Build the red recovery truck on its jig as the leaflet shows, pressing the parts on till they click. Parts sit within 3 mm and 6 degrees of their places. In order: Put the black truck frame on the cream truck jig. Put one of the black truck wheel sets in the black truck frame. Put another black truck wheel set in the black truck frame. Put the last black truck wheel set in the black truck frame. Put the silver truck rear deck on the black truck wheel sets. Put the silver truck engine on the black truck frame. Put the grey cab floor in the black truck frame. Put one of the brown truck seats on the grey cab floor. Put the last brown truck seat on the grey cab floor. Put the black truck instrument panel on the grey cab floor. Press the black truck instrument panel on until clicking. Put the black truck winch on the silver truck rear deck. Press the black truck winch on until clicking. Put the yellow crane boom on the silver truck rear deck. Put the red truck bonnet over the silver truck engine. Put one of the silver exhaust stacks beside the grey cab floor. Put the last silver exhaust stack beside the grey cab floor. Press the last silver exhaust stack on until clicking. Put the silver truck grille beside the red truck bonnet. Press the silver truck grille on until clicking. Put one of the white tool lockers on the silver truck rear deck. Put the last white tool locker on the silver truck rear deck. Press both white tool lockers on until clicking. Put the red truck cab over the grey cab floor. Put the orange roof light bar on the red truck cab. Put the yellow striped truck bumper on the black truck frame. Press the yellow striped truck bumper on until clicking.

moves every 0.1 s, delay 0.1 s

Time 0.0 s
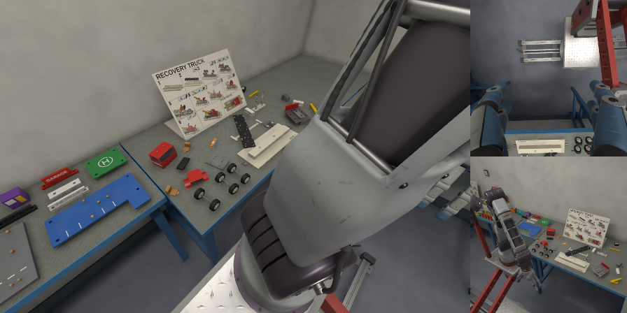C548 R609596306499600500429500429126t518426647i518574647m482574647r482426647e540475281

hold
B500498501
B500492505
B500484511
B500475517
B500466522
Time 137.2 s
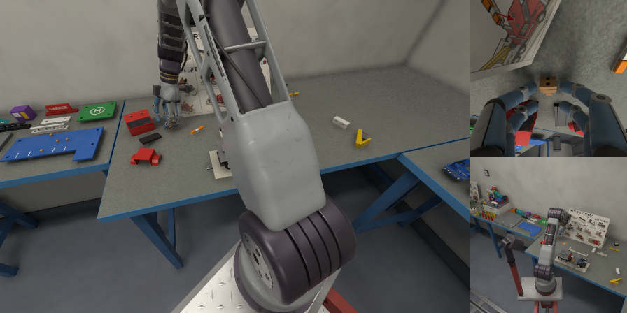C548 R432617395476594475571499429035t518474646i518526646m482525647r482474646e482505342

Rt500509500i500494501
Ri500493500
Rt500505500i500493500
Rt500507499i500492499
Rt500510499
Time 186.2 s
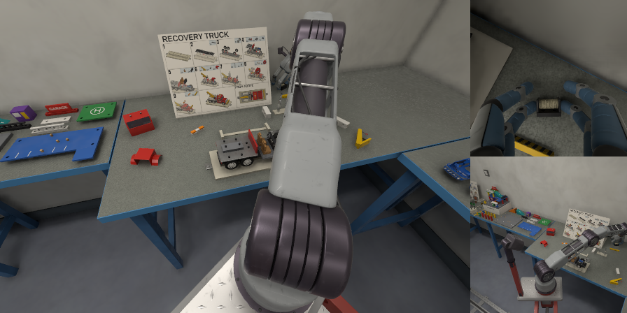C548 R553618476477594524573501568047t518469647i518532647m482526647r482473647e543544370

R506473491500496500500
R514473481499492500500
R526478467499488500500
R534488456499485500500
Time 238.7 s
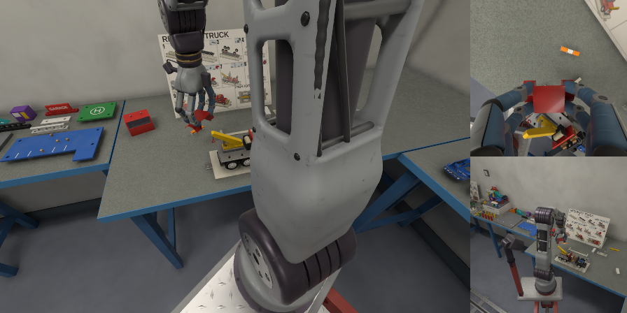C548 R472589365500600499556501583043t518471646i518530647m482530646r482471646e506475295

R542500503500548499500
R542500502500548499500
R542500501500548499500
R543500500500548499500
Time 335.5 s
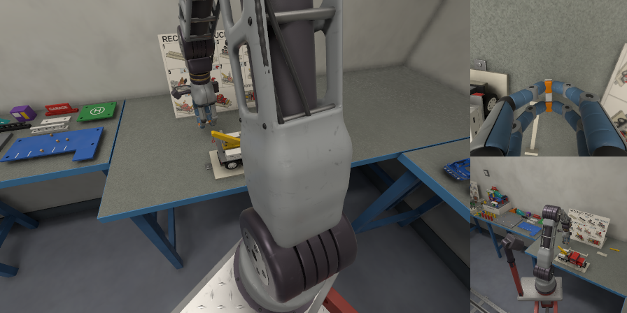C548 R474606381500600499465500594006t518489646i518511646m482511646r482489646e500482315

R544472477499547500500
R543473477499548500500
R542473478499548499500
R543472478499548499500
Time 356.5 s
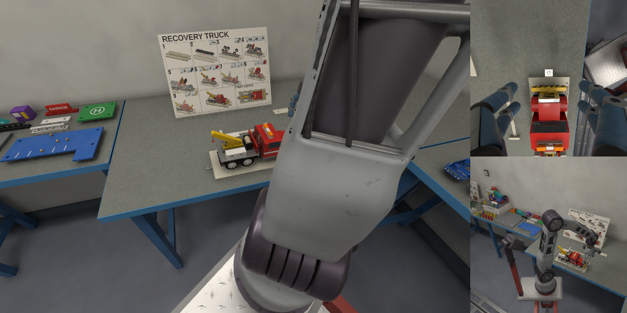C548 R549592363499600500525500403099t518442647i518557647m482558647r482442647e525474294

R501448500
R501455500500500499500
R500464500
hold
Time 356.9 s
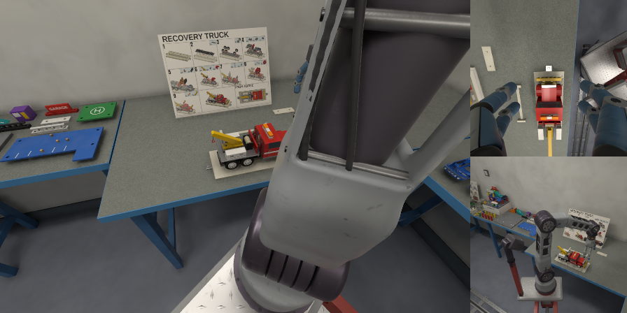C548 R549573363500600500526500403100t518442647i518558647m482558647r482442647e521472283

R500496500
R500504501
hold
hold
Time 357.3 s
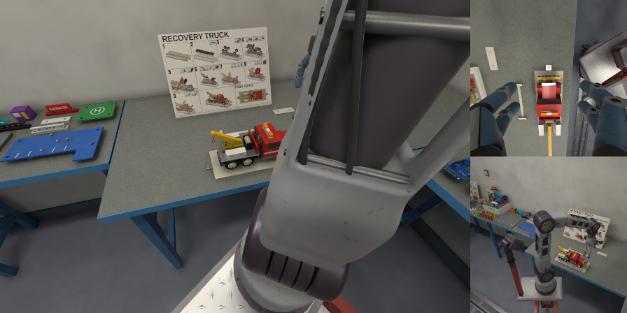C548 R549570363500600500526500403100t518442647i518558647m482558647r482442647e520472281

hold
hold
hold
hold
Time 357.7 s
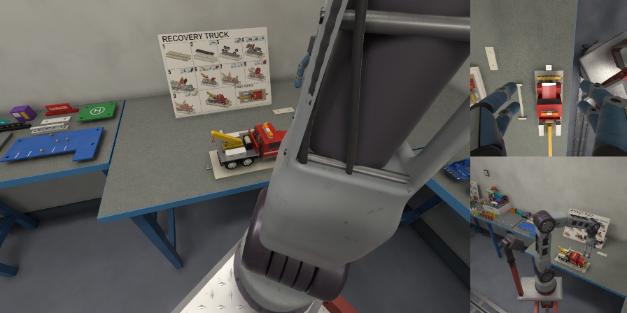C548 R549570363500600500526500403100t518442647i518558647m482558647r482442647e520472281

hold
hold
hold
hold
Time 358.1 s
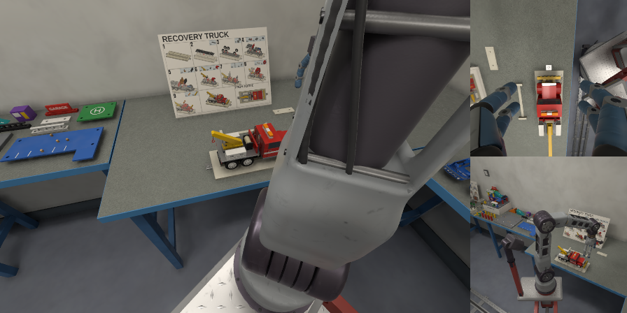C548 R549570363500600500526500403100t518442647i518558647m482558647r482442647e520472281

done
